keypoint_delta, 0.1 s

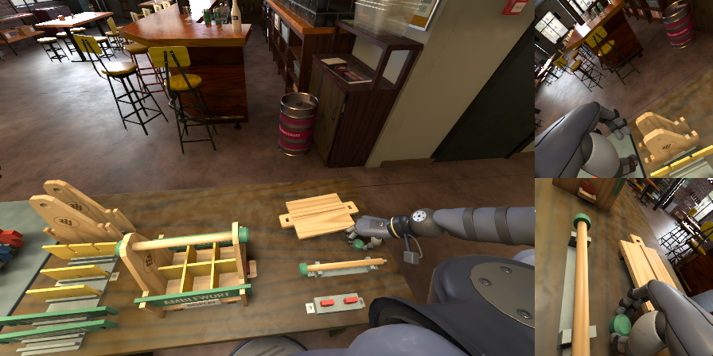R 308 637 310, 0 100 0, -87 0 49, 26, tips 15 24 124, 24 64 125, 6 68 125, -10 43 56, -22 42 51. L -583 292 275, 0 100 0, 12 0 -99, 30, tips 15 -25 124, 24 -70 125, 7 -69 125, -10 -40 66, -22 -39 60. Base. Camera 658, 0 72 70, 100 0 0

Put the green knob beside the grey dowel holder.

R500500500504500497496500502t500498500i500502500m501503500r500500500l501499500 L500500500500500495499500504t500500500i500500500m500500500r500500499l500500500 B500500500
